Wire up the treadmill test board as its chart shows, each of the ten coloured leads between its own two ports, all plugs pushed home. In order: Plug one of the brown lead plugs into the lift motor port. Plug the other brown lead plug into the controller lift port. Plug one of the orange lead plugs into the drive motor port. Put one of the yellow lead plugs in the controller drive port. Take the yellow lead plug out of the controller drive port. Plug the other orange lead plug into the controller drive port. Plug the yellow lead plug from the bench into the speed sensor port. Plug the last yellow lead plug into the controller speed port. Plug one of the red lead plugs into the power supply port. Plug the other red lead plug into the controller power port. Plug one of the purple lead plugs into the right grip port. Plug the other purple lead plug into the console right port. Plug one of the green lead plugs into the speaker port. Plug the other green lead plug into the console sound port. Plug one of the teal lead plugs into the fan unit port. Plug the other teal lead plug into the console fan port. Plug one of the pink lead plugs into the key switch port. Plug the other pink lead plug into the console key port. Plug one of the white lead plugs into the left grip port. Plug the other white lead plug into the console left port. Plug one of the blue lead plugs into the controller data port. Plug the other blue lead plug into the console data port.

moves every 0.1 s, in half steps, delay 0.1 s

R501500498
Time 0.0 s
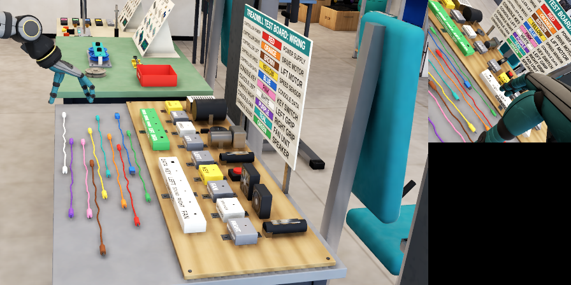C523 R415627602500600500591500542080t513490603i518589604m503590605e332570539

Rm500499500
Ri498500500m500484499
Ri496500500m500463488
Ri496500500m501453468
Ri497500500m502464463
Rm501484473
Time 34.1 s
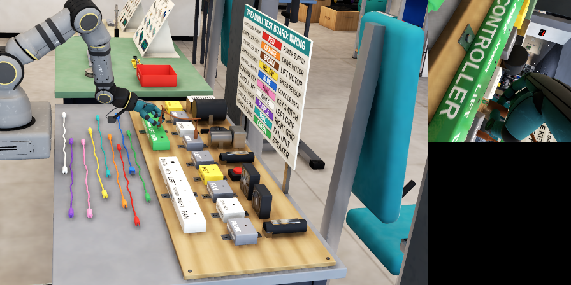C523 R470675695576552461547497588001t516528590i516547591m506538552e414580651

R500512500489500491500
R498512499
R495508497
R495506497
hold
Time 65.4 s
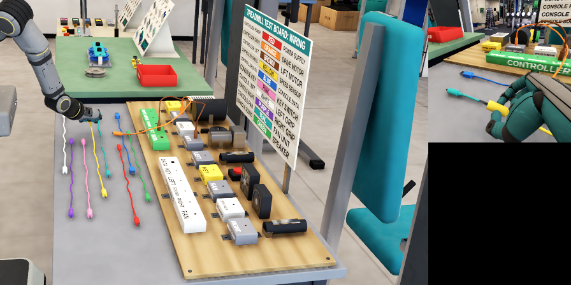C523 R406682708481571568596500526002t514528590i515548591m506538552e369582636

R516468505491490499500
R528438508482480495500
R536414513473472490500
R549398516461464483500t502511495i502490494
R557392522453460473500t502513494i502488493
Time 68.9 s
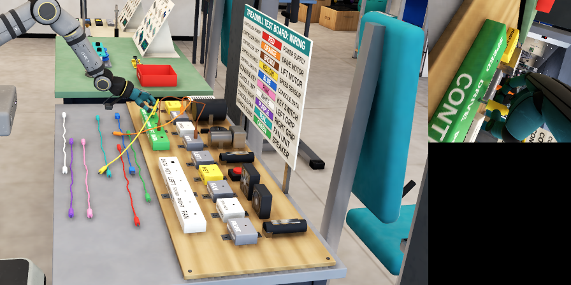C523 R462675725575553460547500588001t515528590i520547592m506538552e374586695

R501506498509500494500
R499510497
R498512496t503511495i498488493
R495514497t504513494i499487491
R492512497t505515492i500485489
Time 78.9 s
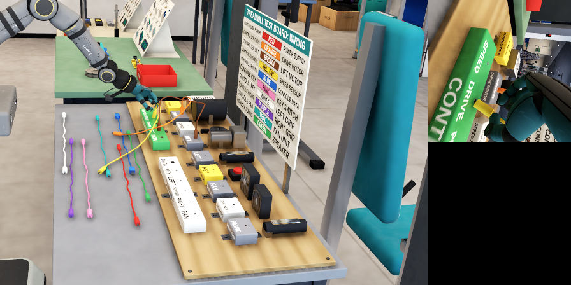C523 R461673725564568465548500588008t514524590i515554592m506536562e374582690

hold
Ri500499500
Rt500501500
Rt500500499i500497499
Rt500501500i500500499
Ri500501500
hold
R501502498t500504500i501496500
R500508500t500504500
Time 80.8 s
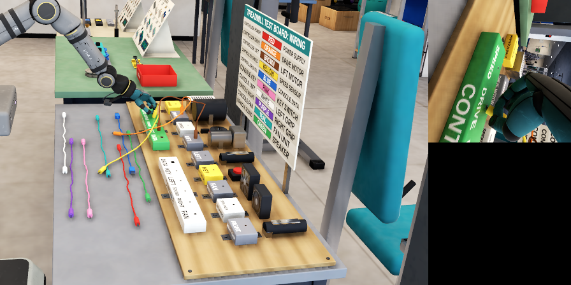C523 R460678725564568465547500588000t515535589i516543591m506536559e375585691

R505486496t500489503m500500502
Rt499490502
Rt498492501i499502500
Rt499498500
Rt500501500
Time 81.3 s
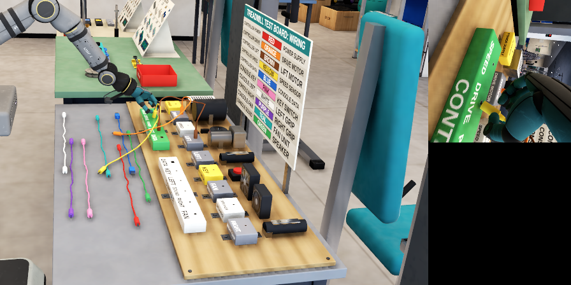C523 R461676725564568465548500588010t515523591i515555592m505536562e375583690

hold
hold
R500502496
R501506491
R502512489
R505514492
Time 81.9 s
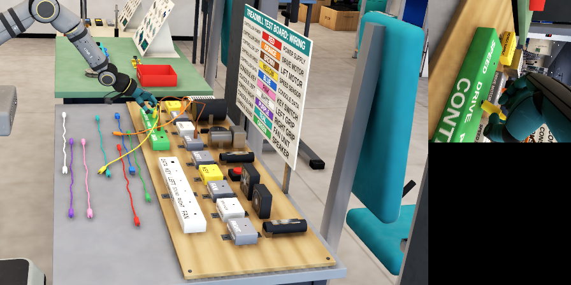C523 R461676724564568465548500588009t514524591i515555591m505536562e375583690

hold
hold
hold
Rt500502499i500497500
Rt500505499i500495500
Rt500504500
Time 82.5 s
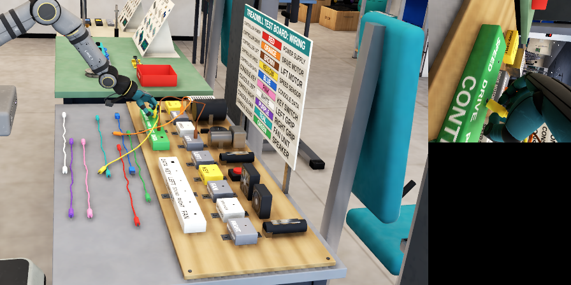C523 R462678723564568465548500588007t515525590i515553592m505536562e376585690

Rt500503500i501495500
Ri500497500
Rt501505497i502493496m500500499
Rt502513492i503486491m500500497
Rt502519487i504481485
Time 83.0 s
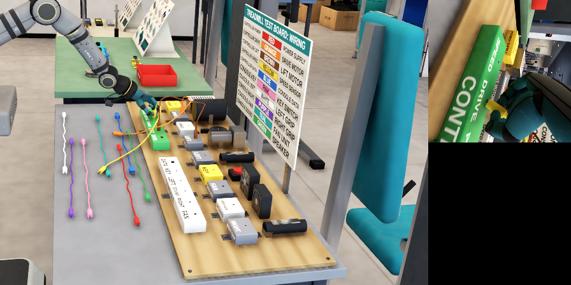C523 R462678724564568465548500588002t515528590i516549592m505536562e376585690

R499500497t502518489i504481486m500500497
Rt503519488i505479485m500500497
hold
Rt503519488m500500497
hold
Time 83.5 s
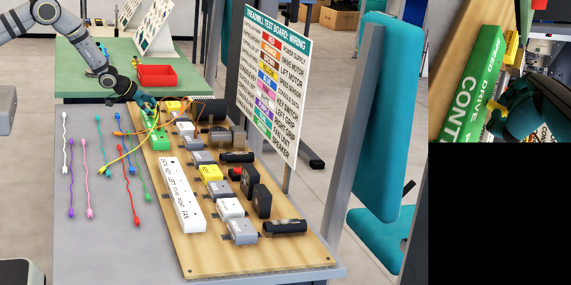C523 R462678724564568465548500588001t515530589i515549592m505536557e376585690

hold
Rm500500498
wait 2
Rm500501499
hold
R500494496
R500486496
R502476494
R503468495
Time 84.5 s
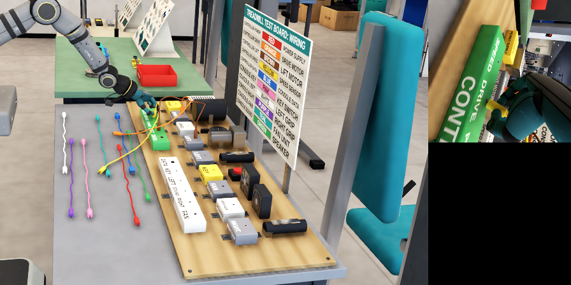C523 R462678724564568465548500588001t515530590i515549592m505537553e376584690

R502462497
R501462498
R500470500e491482492
hold
R501494498
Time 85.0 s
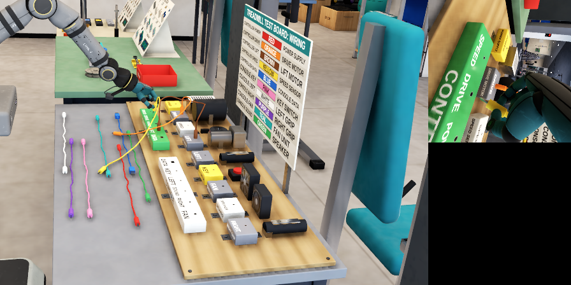C523 R462670723564568465548500588001t515530590i515549592m505537553e373580689

hold
hold
hold
R487492499507504504500
R471482501512508510500
R447466502525514520500
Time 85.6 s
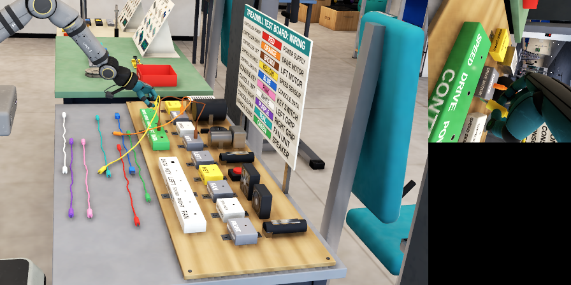C523 R462670723564569465548500588001t515530590i515549592m505537553e373580688

R430456503536520530500
R413458502548524537500
R405468501553526543500
R397488502557528548500
R393502501556526550500
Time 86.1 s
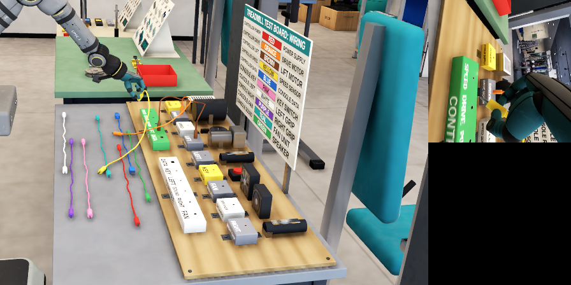C523 R449664724547585476559491580001t515530590i515548592m505537553e366569681

R390516502557528552500
R390526502554526553500
R395540502553528555500
R396552503550530555500
R401568504548530551500
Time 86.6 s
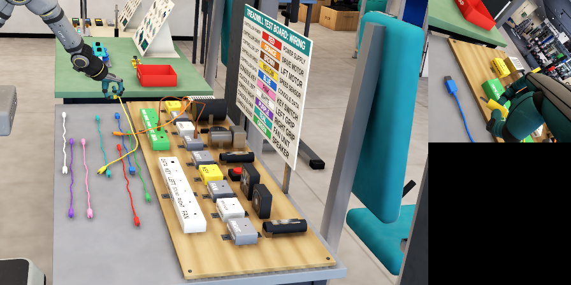C523 R423667725508599510579488560001t515530590i515548592m505537553e365566663

R405578504542528545500e555600390
R417582504533522535500
R431578504523516524500
R454568502
R473556502506504506500
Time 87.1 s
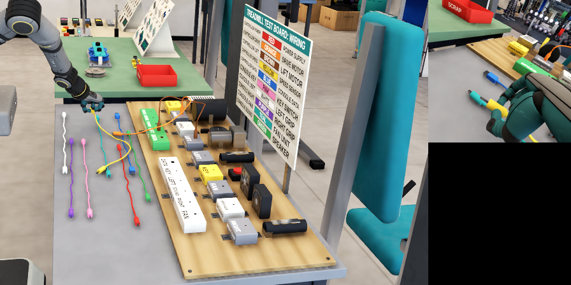C523 R403683727483591537591500542001t515530590i515548592m505537553e375585643

R490540501
R497528501
R500518500
R501510498
hold
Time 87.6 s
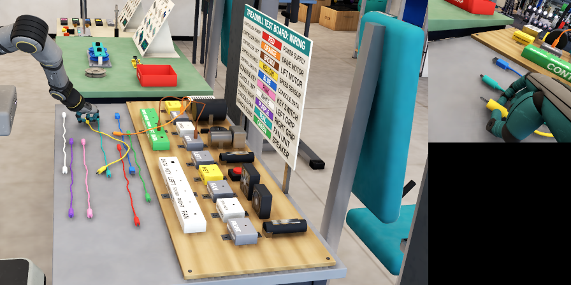C523 R400691727481590540591501541001t515530590i515548592m505537553e379595640

R501502498t502515492i504484489
Rt501505498i501494497
Rt500499500i500501500
Rt500499500
Rt500498500i500502500
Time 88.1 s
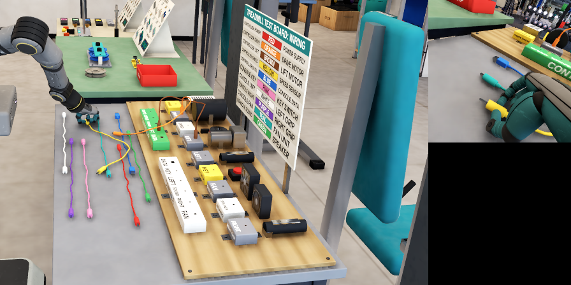C523 R400692727481590540591501541002t514529590i515549592m505537553e380595640

Rt500498500i500502500
Rt500494500i499506499m500500501
Ri499506499m500499505
Rt500497500i499504499m500499506
Ri500501500m500499506
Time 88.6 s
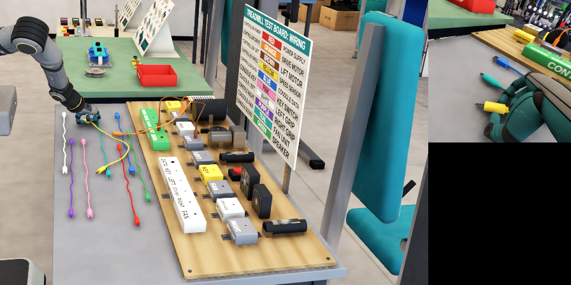C523 R400692727481590540591501541009t514524590i515554592m505537554e380595640

Rm500500505
hold
hold
hold
hold
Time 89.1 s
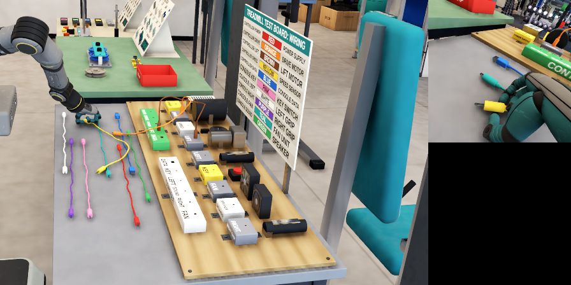C523 R400692727481590540591501541011t514523590i514556591m505536562e380595640

hold
R507484497
R514468492500496500500
R532442480501488503500
R551426464498478506500
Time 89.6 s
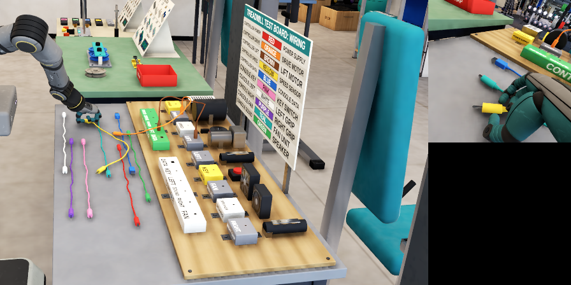C523 R401691727481590540591501541011t514523590i514556591m505536562e379593640

R577422445498464511500
R596426433499452513500
R616448424498444518500
R625470418499442521500
R622498418499446521500
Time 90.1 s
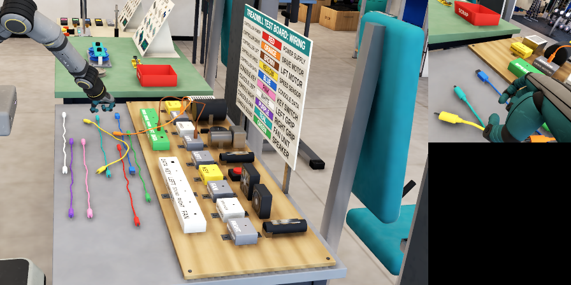C523 R416676716466588532578507563011t514523590i514556591m505536562e372582641

R610516423497454519500
R586522438498468515500
R561518456496478510500
R535510475
hold
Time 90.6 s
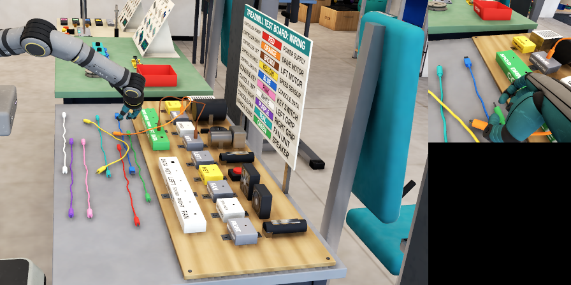C523 R437677702447583518553516583011t514523590i514556591m505536562e384600648

hold
hold
R500500500
hold
R496504502502498501500
R488512504502492501500
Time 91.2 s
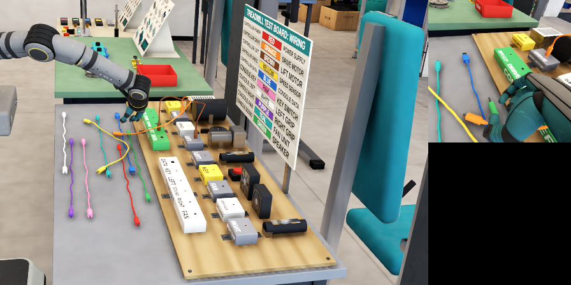C523 R439678700447583516552517584011t514523590i514556591m505536562e385602649

R478526509502484504500
R465542514503474507500
R460552515503472507500
R462554512503476507500
R471546508502484504500
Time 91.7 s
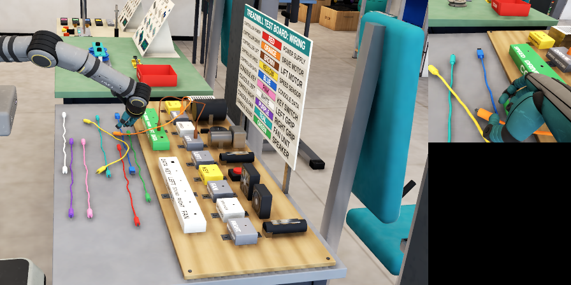C523 R433685702442581510539517591011t514523590i514556591m505536562e387607651

R482534503
R490522501t500505500i500495500
R496514500
Ri500495500
Ri500495500
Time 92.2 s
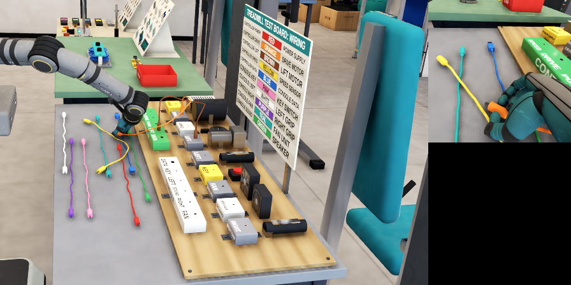C523 R430691703441580507534517593005t514526590i515552592m505536562e387611652

Ri500495500
Rt500501500i500495500
Rt501502499i501496498
Rt502512494i503487492m500500498
Rt503520488i505481486m500500497
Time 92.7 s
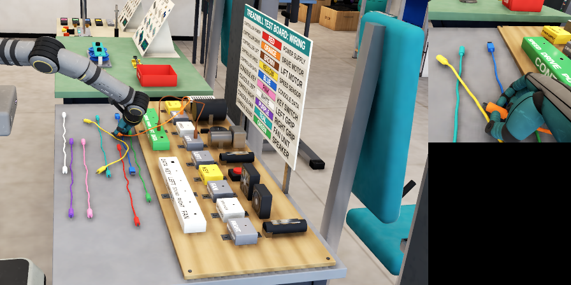C523 R430691703441580507534517593002t514527591i515549592m505536562e387612652

Rt503522487i505480485
Rt503522486m500500497
Ri505479484
R498496499t503522485m500500497
R498488499
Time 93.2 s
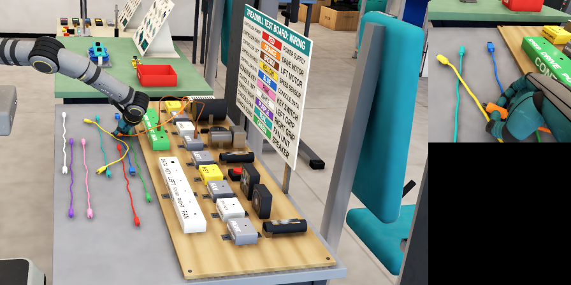C523 R430691703441580507534517593001t514528591i515548592m505536557e387612652

R498472499
R500456500t503519488i504481486m500500498
R500450500t502515491i503484490m500500498
R501454498t501511494i502487493m500500498
R500468500m500501498
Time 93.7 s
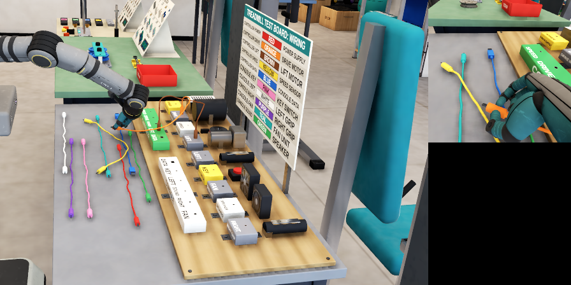C523 R430686703441580507534517592001t515528591i516548593m505536555e387607651

R500482500
hold
hold
hold
hold
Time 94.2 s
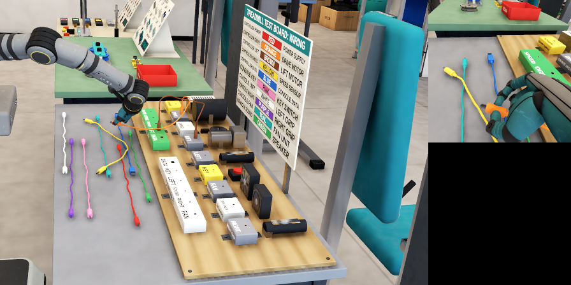C523 R430682703441580507534517592002t514528591i518548593m505537553e386605651

hold
hold
hold
Rt502512494i500488492
R500498500
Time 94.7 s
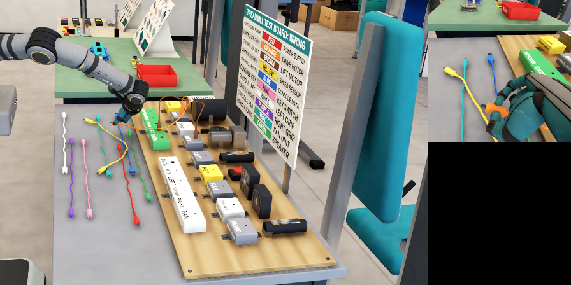C523 R430682703440580507534517592002t514528591i518548593m505537553e386605651

R500488500500500493500
R501474503498500485500
R502452504498498466500
R503432507495498447500
R502418508493500432500
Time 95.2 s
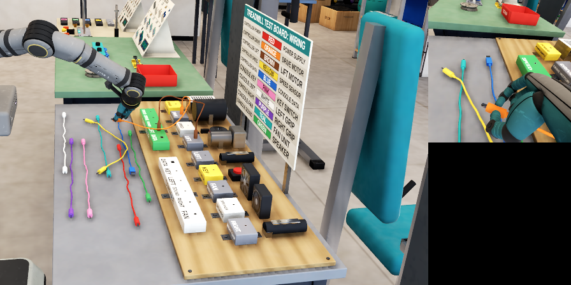C523 R431677703450586506535514593002t514528591i516548593m505537553e384599649

R498412511492500422500
R498410511490502418500
R500410512488502414500
R508408517485506415500
R520408524482508416500
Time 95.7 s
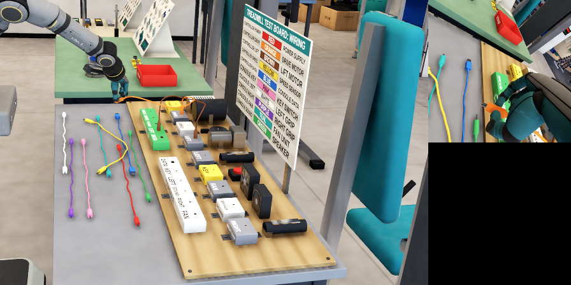C523 R433659705505600500539498592002t514528591i516548593m505537553e368575644

R533420537479510421500t503512494
R543434548474510425500i502487492
R548458556473510434500t503515492i502485490e474462632
R548484556472510442500t503518490i503484488e498488624
R545508552470512450500t503520488i504482487e521512605
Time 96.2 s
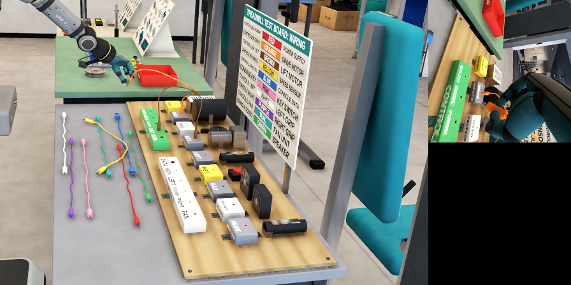C523 R441645714555582484542490590002t515528591i516547593m505537553e355560660

R553546547466512457500t504522486i505480484e554540595
R563586547464512463500t504523484i505479482
R572616540468510473500
R572626531477506481500i505479483
R558616520486504489500
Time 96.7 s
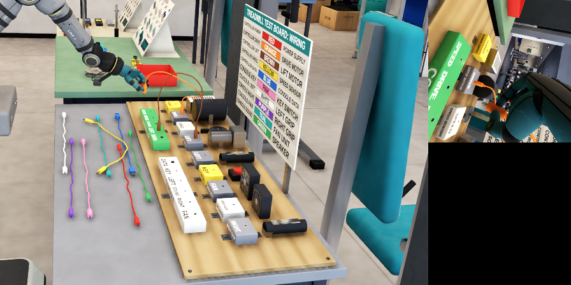C523 R454657723573558463547497588001t515528591i515547593m505537553e366569680

R540596511
R523572505497500498500
R511548502
R504528500
Rt503519488i504482487m500501499
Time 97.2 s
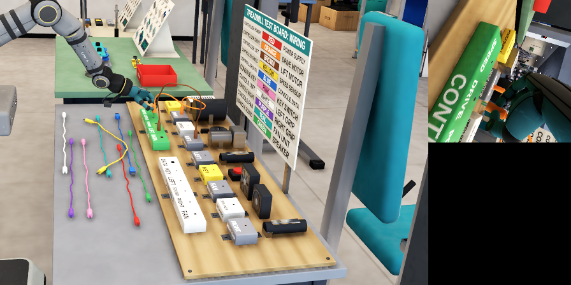C523 R461674725574553460548500588001t515528591i515547593m505537553e377585688

Rt502515491i503486490
Rt502512493i502489493
hold
hold
hold
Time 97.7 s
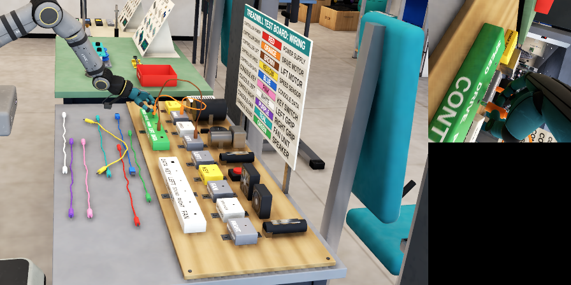C523 R461675725574553460547500588002t515528591i517547593m505538552e378586688

hold
hold
hold
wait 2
R500500500498500496500
R500504500495500492500
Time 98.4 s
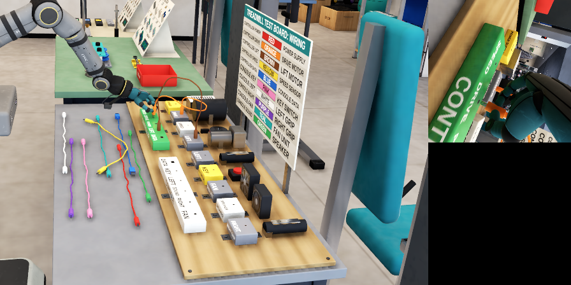C523 R461675725574553460547500588002t515528591i517548593m505538552e378586688

R500508500495500490500
R498510499
R497510498
hold
R497506498t502513493i501487491m500500501
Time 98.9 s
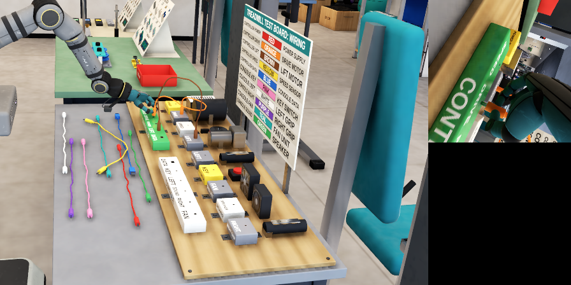C523 R461676725577549459547500588002t515528591i517548593m505538552e378588689

R497504498t503515492i502485489
Rt503517490i502483487
Rt504519488i504482486
Rt504521486i505480484
Rt504523484i505478482
